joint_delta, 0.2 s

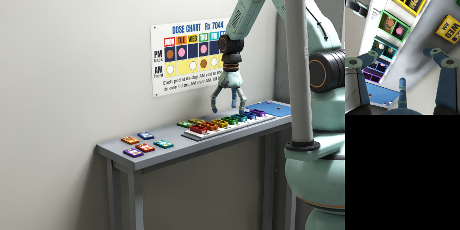R joints 10 30 106 2 37 -12, 464 -85 899, 0 0 -100, 100 1 0, 100, tips 0 -58 147, 50 29 146, -50 29 147. Torso joints 280. Base. Camera -861 1261 1416, 75 -60 -28, -63 -78 -2

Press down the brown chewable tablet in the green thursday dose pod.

R498513503503485500501t500500500i500500500m500500500 B500500500
